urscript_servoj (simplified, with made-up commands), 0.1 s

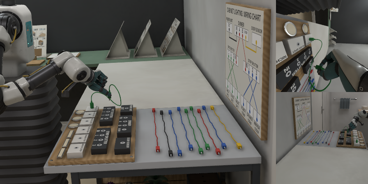R joints 0 47 130 87 -62 -94, 427 -187 948, 69 28 -67, -31 95 8, 2, tips 16 34 124, 16 57 125, 7 45 63, -10 43 56, -22 41 51. Torso joints 345. Base. Camera 602 -1778 1363, -3 97 -25, 100 2 -6
servoj([-0.0087, 0.8225, 2.2650, 1.5216, -1.0881, -1.6455])
rq_move(250)
set_thumb([0.016, 0.034, 0.124])
set_index([0.016, 0.057, 0.125])
set_middle([0.007, 0.045, 0.063])
set_ring([-0.010, 0.043, 0.056])
set_little([-0.022, 0.041, 0.051])
set_torso([0.345])
set_base([0.000, 0.000, 0.0000])

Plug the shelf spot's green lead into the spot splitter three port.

servoj([-0.0645, 0.8858, 2.2332, 1.6290, -1.0585, -1.8768])
rq_move(255)
set_thumb([0.017, 0.039, 0.122])
set_index([0.017, 0.052, 0.124])
